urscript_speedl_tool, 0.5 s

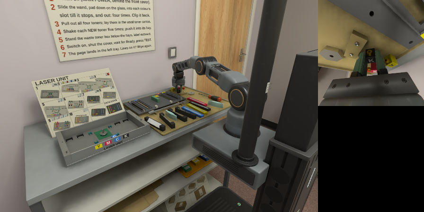R 139 459 1351, 4 98 20, -98 0 22, 24. Base. Camera 495, -1 40 91, 100 4 0

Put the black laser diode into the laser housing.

speedl(in_tool([-0.005, 0.000, -0.021, 0.00, 0.00, 0.00]), a=5)
rq_move(214)
set_base([0.000, 0.000, 0.000])
